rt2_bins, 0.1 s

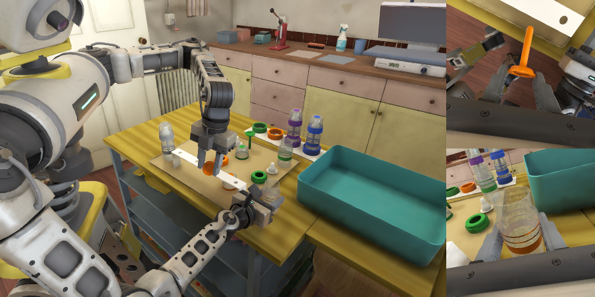R 509 103 55, 71 67 -19, 69 -73 0, 50. L 329 112 164, -16 -1 -99, 81 -57 -13, 39. Base. Camera 337 -503 603, 4 85 -53, 100 -6 -2

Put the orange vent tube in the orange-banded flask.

0 128 128 128 128 128 128 162 138 127 133 115 133 132 174 128 128 128
